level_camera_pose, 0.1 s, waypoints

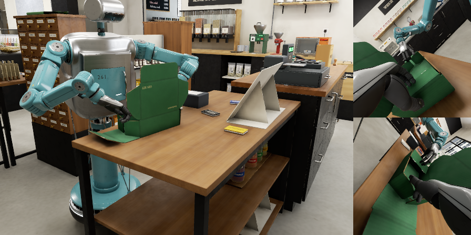R -247 377 1088, 14 98 -15, 86 -5 51, 0, tips 65 95 79, 23 69 99, 5 73 105. L -47 349 1287, -15 97 -18, 62 23 75, 45, tips 15 -15 125, 21 -73 125, 4 -76 126. Base. Camera 425, 0 30 95, 100 0 0
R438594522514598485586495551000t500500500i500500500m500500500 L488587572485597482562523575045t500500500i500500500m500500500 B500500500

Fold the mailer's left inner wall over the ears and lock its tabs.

R438599522508598484586501551000i502501502m500506507 L489590572491599490563513576042t499498500i500507500m500499499 B500500501
